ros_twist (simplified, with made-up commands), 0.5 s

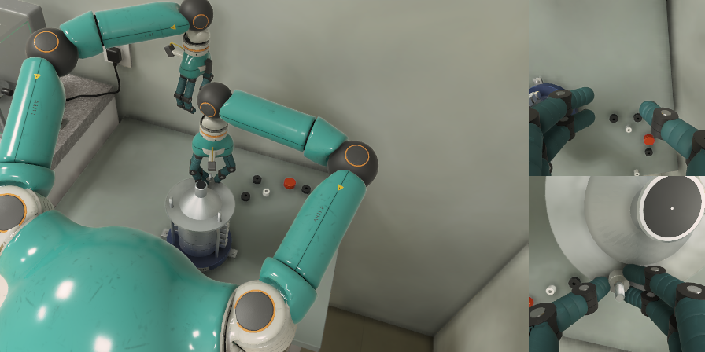R 415 8 189, 0 0 -100, -44 90 0, 10, tips 0 -14 145, 12 14 146, -12 11 147. L 567 126 268, 0 0 -100, 99 -16 0, 41, tips 0 30 146, 12 -29 146, -12 -28 147. Base. Camera -238 -270 999, 65 15 -74, 35 -93 12

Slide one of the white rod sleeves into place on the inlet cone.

right_twist: {linear: {x: 0.000, y: 0.000, z: 0.008}, angular: {x: 0.00, y: 0.00, z: 0.00}}
right_gripper: {position: 0.015}
right_thumb: {thumb_x: 0.000, thumb_y: -0.023, thumb_z: 0.007}
right_index: {index_x: 0.000, index_y: 0.018, index_z: 0.004}
right_middle: {middle_x: 0.000, middle_y: 0.019, middle_z: 0.005}
left_twist: {linear: {x: 0.000, y: -0.003, z: -0.002}, angular: {x: 0.00, y: 0.00, z: 0.00}}
left_gripper: {position: 0.029}
left_thumb: {thumb_x: 0.000, thumb_y: -0.015, thumb_z: -0.002}
left_index: {index_x: 0.000, index_y: 0.008, index_z: 0.000}
left_middle: {middle_x: 0.000, middle_y: 0.012, middle_z: -0.002}
cmd_vel: {linear: {x: 0.000, y: 0.000}, angular: {z: 0.000}}
